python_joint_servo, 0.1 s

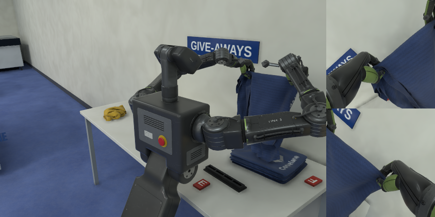R joints 108 56 -76 101 66 -65 41, 586 -241 498, 45 7 -89, 88 14 46, 0, tips 20 48 120, 23 63 126, 5 61 125, -12 55 122, -28 56 110. L joints 108 19 -76 91 52 -77 62, 591 -12 495, 44 -10 -89, -87 18 -45, 1, tips 19 -46 121, 20 -64 127, 5 -60 126, -13 -53 122, -28 -55 109. Torso joints 466. Base. Camera -666 -729 828, 63 70 -34, 74 -68 -3
right.servo_j([1.893, 0.973, -1.330, 1.758, 1.151, -1.138, 0.714])
right.gripper.move(0.000)
right.move_thumb(0.020, 0.048, 0.120)
right.move_index(0.023, 0.063, 0.126)
right.move_middle(0.005, 0.061, 0.125)
right.move_ring(-0.012, 0.055, 0.122)
right.move_little(-0.028, 0.056, 0.110)
left.servo_j([1.883, 0.339, -1.331, 1.581, 0.907, -1.336, 1.076])
left.gripper.move(0.001)
left.move_thumb(0.019, -0.046, 0.121)
left.move_index(0.020, -0.064, 0.127)
left.move_middle(0.005, -0.060, 0.126)
left.move_ring(-0.013, -0.053, 0.122)
left.move_little(-0.028, -0.055, 0.109)
torso.move(0.466)
base.move(0.000, 0.000, 0.000)

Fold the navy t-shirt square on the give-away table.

right.servo_j([1.846, 0.973, -1.339, 1.749, 1.104, -1.079, 0.729])
right.move_thumb(0.022, 0.078, 0.101)
right.move_index(0.020, 0.035, 0.114)
right.move_middle(0.005, 0.047, 0.119)
right.move_ring(-0.012, 0.054, 0.122)
left.servo_j([1.843, 0.339, -1.349, 1.572, 0.856, -1.294, 1.085])
left.gripper.move(0.000)
left.move_thumb(0.022, -0.079, 0.098)
left.move_index(0.020, -0.034, 0.113)
left.move_middle(0.005, -0.046, 0.119)
left.move_ring(-0.012, -0.053, 0.121)
